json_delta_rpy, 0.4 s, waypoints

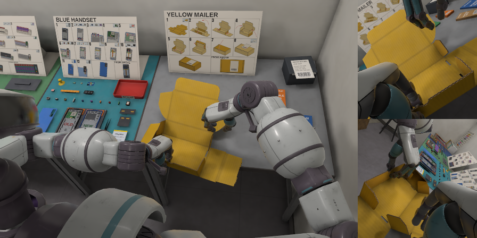R 616 -240 125, 17 2 -99, -7 100 0, 24, tips 21 36 153, 30 80 155, 6 80 154. L 474 -64 42, 0 -1 -100, -99 11 0, 0, tips 22 -47 152, 30 -65 154, 6 -65 154. Base. Camera 22 -358 986, 55 25 -79, 29 -95 -10

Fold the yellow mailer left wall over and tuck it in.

{"right": {"position": {"x": -0.2, "y": 0.3, "z": 0.4}, "thumb": {"thumb_x": -0.3, "thumb_y": -0.3, "thumb_z": -0.4}, "index": {"index_x": -0.1, "index_y": -0.2, "index_z": 0.2}, "middle": {"middle_x": 0.0, "middle_y": 0.2, "middle_z": 0.1}}, "left": {"position": {"x": 11.6, "y": -30.4, "z": 0.1}, "rotation": {"roll": 0.2, "pitch": -0.2, "yaw": 6.6}, "thumb": {"thumb_x": 2.8, "thumb_y": -20.3, "thumb_z": -7.3}, "index": {"index_x": -1.0, "index_y": 14.0, "index_z": -6.1}, "middle": {"middle_x": 0.4, "middle_y": 6.6, "middle_z": -3.3}}, "base": {"forward": -0.2, "left": 0.1, "turn_left": 0.0}}
